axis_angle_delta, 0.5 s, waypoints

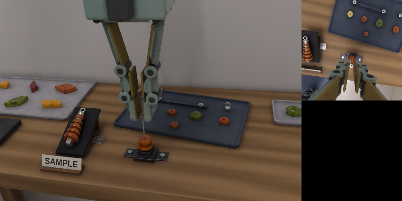R 598 -382 961, 0 0 -100, 0 -100 0, 11. Camera 129 -532 1256, 83 24 -50, 23 -97 -7

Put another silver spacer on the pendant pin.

position: 0.1 0.1 -1.1; rotation: 0.41 0.91 -0.05 0.2; gripper: 0.9
